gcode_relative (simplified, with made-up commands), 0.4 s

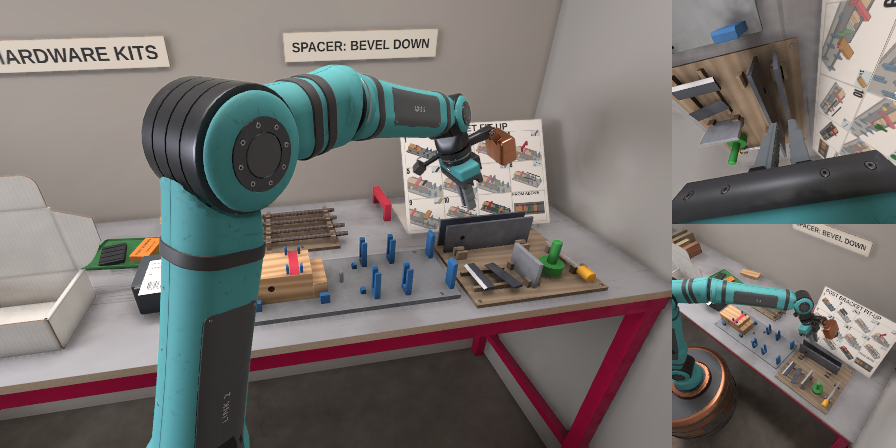R 828 18 119, 31 -22 -92, 57 82 -1, 13. Camera 40 -315 510, 62 62 -49, 70 -72 -2

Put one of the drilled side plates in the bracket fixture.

G91 G1 X1.2 Y-1.0 Z-2.1 A-0.3 B-0.1 C-0.3 S13.3
